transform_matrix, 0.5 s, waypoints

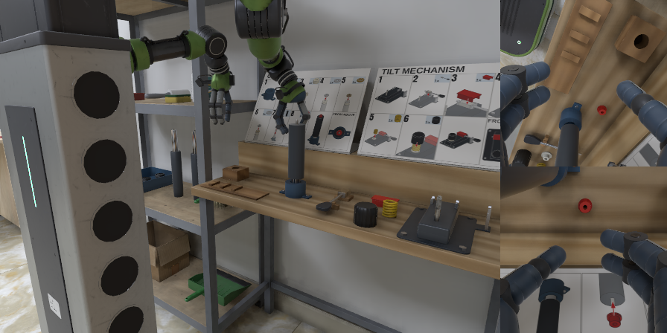R 563 -12 194, 0 -1 -100, -11 99 -1, 30, tips 0 -24 145, 12 23 147, -12 23 147. L 420 156 234, 0 -1 -100, 93 36 0, 57, tips 0 38 145, 12 -36 146, -12 -37 146. Base. Camera -339 -568 337, 75 61 -24, 63 -78 -1
right matrix: -0.993 -0.114 0.003 0.563 -0.114 0.993 -0.005 -0.012 -0.002 -0.006 -1.000 0.194; gripper: 0.030; thumb: 0.000 -0.024 0.145; index: 0.012 0.023 0.147; middle: -0.012 0.023 0.147
left matrix: -0.363 0.932 0.003 0.420 0.932 0.363 -0.006 0.156 -0.006 0.000 -1.000 0.234; gripper: 0.057; thumb: 0.000 0.038 0.145; index: 0.012 -0.036 0.146; middle: -0.012 -0.037 0.146
base: 0.000 0.000 0.000

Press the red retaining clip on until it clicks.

right matrix: -0.993 -0.114 0.003 0.564 -0.114 0.993 -0.005 -0.012 -0.003 -0.006 -1.000 0.100
left matrix: -0.363 0.932 0.003 0.420 0.932 0.363 -0.005 0.156 -0.006 0.001 -1.000 0.140; thumb: 0.000 0.037 0.145; index: 0.012 -0.037 0.146
